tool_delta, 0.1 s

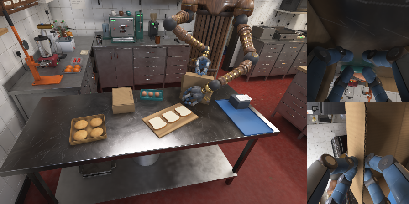R 411 605 1232, -28 42 -86, 77 64 6, 6, tips 0 -12 178, 14 2 179, 3 13 179, -12 -3 178. L 303 799 1143, -59 73 35, 27 59 -76, 30, tips 0 25 179, 25 0 179, 0 -25 179, -25 0 178. Base. Camera 1723, 2 59 81, 100 -4 0

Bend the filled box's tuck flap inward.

R505504504499503499494t500511494i482499489m497483489r518503489 L500500500500500500499i501500500m500501499r500500500 B500500500
